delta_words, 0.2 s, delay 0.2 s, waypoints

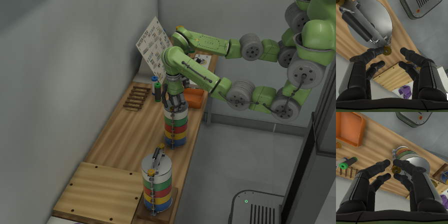R 58 943 1355, 0 100 0, 22 0 -97, 5, tips 18 -11 147, 18 10 147, -18 11 146, -18 -11 146. L 16 943 1191, 0 100 0, 58 0 -81, 34, tips 18 25 147, 18 -25 147, -18 -25 147, -18 25 147. Base. Camera 1224, 0 63 77, 100 1 0

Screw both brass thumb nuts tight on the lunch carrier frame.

R left 1 down 2 ccw 44 open 1t500500500i500501500m500501500r500500500 L right 2 ccw 49 close 1t500499500i500500500m500500500r500500500 B500500500
